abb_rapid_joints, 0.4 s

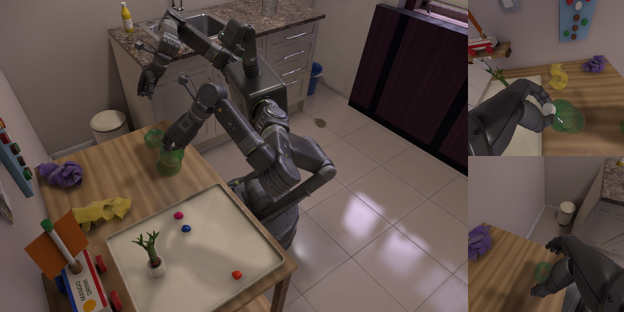R joints 138 28 -93 108 -85 99 -18, 481 -69 232, 37 43 -82, 31 -89 -33, 90, tips 15 -6 124, 21 99 125, 4 99 125, -12 100 122, -28 100 105. L joints 121 71 -66 125 88 -97 94, 430 267 241, 17 -41 -89, -85 -52 8, 21, tips 16 -27 124, 24 -63 125, 6 -64 125, -10 -43 55, -22 -41 51. Torso joints 175. Base. Camera 499 1083 921, -23 -69 -68, -95 32 0
T_ROB_R: MoveAbsJ [138.2,27.7,-93.1,108.0,-84.6,99.4,-18.0], vmax, fine, tool0;
T_ROB_R: g_MoveTo 89.8;
T_ROB_R: Set_thumb [15.1,-5.7,124.2];
T_ROB_R: Set_index [21.0,98.9,125.1];
T_ROB_R: Set_middle [4.0,99.3,125.3];
T_ROB_R: Set_ring [-12.4,99.9,121.6];
T_ROB_R: Set_little [-28.2,100.0,104.6];
T_ROB_L: MoveAbsJ [120.5,71.0,-65.6,124.5,88.2,-97.2,93.6], vmax, fine, tool0;
T_ROB_L: g_MoveTo 21.3;
T_ROB_L: Set_thumb [16.5,-27.2,124.1];
T_ROB_L: Set_index [23.5,-63.2,124.8];
T_ROB_L: Set_middle [6.1,-63.8,124.6];
T_ROB_L: Set_ring [-10.5,-43.3,55.5];
T_ROB_L: Set_little [-21.9,-41.5,50.7];
Set_torso [174.7];
Set_base [0.0,0.0,0.0];

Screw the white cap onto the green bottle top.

T_ROB_R: MoveAbsJ [133.5,32.6,-89.0,102.1,-75.9,93.0,5.6], vmax, fine, tool0;
T_ROB_R: g_MoveTo 89.9;
T_ROB_R: Set_thumb [15.1,-5.1,124.3];
T_ROB_R: Set_index [21.0,98.9,125.2];
T_ROB_R: Set_middle [4.0,98.9,125.3];
T_ROB_R: Set_ring [-12.5,100.2,121.7];
T_ROB_R: Set_little [-28.2,100.4,104.6];
T_ROB_L: MoveAbsJ [121.1,56.2,-68.7,114.5,90.1,-101.8,127.9], vmax, fine, tool0;
T_ROB_L: g_MoveTo 6.2;
T_ROB_L: Set_thumb [18.9,-54.2,115.0];
T_ROB_L: Set_index [21.4,-50.9,120.6];
T_ROB_L: Set_middle [6.2,-49.6,118.1];
T_ROB_L: Set_ring [-10.2,-42.8,55.6];
T_ROB_L: Set_little [-21.3,-41.2,51.0];
Set_base [0.0,-0.1,0.0];
